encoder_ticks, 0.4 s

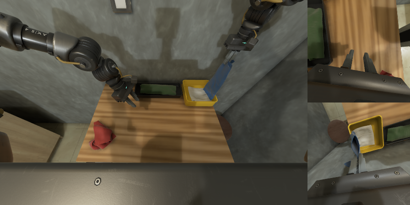R joints 124 29 -137 70 -72 39 -52, 613 -384 275, 0 5 -100, 5 100 5, 3. L joints 114 28 -125 121 -35 12 72, 438 98 155, -9 -42 -90, -94 32 -6, 30. Torso joints 718. Base. Head 0 55. Camera 122 0 603, 57 0 -82, 0 -100 0
3464,2382,491,2845,1230,2497,1454,3,3339,2371,626,3420,1654,2183,2867,30,718,0,0,2048,2048,2674

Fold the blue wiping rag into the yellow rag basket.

3442,2336,499,2901,1245,2430,1542,0,3340,2371,627,3421,1653,2183,2868,30,718,0,0,2048,2049,2674
